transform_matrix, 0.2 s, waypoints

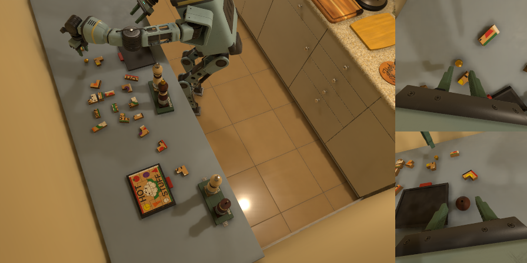R 424 70 107, 63 44 -64, 58 -81 1, 65. L 658 370 87, 0 0 -100, -42 -91 0, 36. Base. Camera 27 1476 1514, -4 -44 -90, -99 -11 10
right matrix: 0.519 0.581 0.627 0.424 0.382 -0.814 0.438 0.070 0.765 0.012 -0.644 0.107; gripper: 0.065
left matrix: 0.907 -0.421 -0.001 0.658 -0.421 -0.907 -0.004 0.370 0.001 0.004 -1.000 0.087; gripper: 0.036
base: 0.000 0.000 0.000

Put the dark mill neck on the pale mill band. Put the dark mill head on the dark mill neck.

right matrix: 0.517 0.578 0.631 0.422 0.376 -0.816 0.439 0.070 0.769 0.011 -0.639 0.085
left matrix: 0.904 -0.428 0.003 0.658 -0.428 -0.904 -0.004 0.372 0.005 0.003 -1.000 0.085
